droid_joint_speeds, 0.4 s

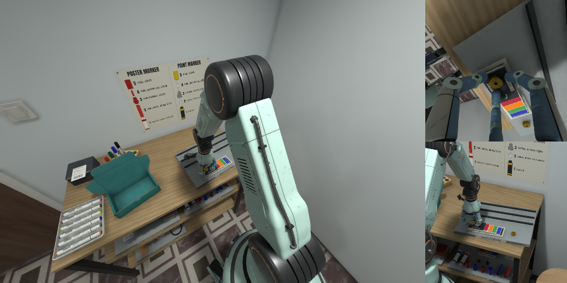R joints 12 26 117 2 30 49, 406 -93 60, -1 -1 -100, 47 -88 0, 37, tips 0 -27 147, 23 13 147, -23 13 147. Torso joints 279. Base. Camera 36 159 713, 55 -45 -70, -63 -78 0

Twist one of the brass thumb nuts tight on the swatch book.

[0.00, 0.00, 0.01, 0.00, -0.01, 0.00, 0.89, 0.000, 0.031, -0.005, -0.029, -0.016, -0.008, 0.035, -0.017, -0.008, 0.000, 0.000, 0.000, 0.000]
